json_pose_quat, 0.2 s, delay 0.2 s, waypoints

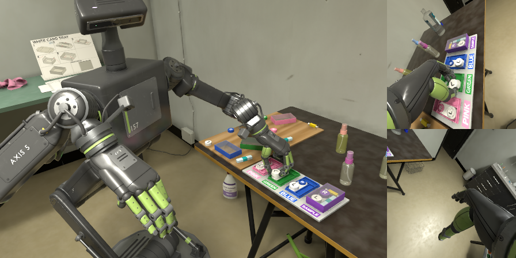R 380 -328 249, 0 0 -100, 100 0 0, 96, tips 15 -12 123, 21 106 124, 4 106 125, -13 107 122, -28 104 102. L 458 188 42, -1 0 -100, -99 -17 1, 21, tips 16 -29 123, 24 -65 125, 6 -66 125, -10 -42 56, -22 -42 51. Base. Camera 709 -628 620, -51 74 -44, 84 53 -8
{"right": {"position": [0.380, -0.328, 0.249], "rotation": [0.001, -0.707, -0.707, 0.000], "gripper": 0.096, "thumb": [0.015, -0.012, 0.123], "index": [0.021, 0.106, 0.124], "middle": [0.004, 0.106, 0.125], "ring": [-0.013, 0.107, 0.122], "little": [-0.028, 0.104, 0.102]}, "left": {"position": [0.458, 0.188, 0.042], "rotation": [0.003, 0.765, -0.644, -0.005], "gripper": 0.021, "thumb": [0.016, -0.029, 0.123], "index": [0.024, -0.065, 0.125], "middle": [0.006, -0.066, 0.125], "ring": [-0.010, -0.042, 0.056], "little": [-0.022, -0.042, 0.051]}, "base": [0.000, 0.000, 0.000]}

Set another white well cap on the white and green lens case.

{"right": {"position": [0.381, -0.329, 0.248]}, "left": {"position": [0.460, 0.189, 0.041], "gripper": 0.007, "thumb": [0.016, -0.038, 0.121], "index": [0.023, -0.061, 0.124], "middle": [0.006, -0.060, 0.123], "little": [-0.021, -0.041, 0.052]}}
